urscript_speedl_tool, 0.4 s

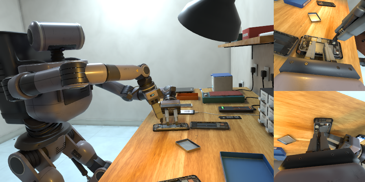R 75 269 830, 31 95 2, -12 2 99, 13. L 134 313 853, -11 49 -87, -99 0 12, 28. Camera 339, -2 18 98, 100 9 0

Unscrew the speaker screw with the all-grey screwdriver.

speedl(in_tool([-0.002, -0.014, 0.003, -0.47, 0.00, -1.45]), a=5) # right
rq_move(246) # right
speedl(in_tool([0.000, 0.000, 0.000, 0.00, 0.00, 0.00]), a=5) # left
rq_move(179) # left
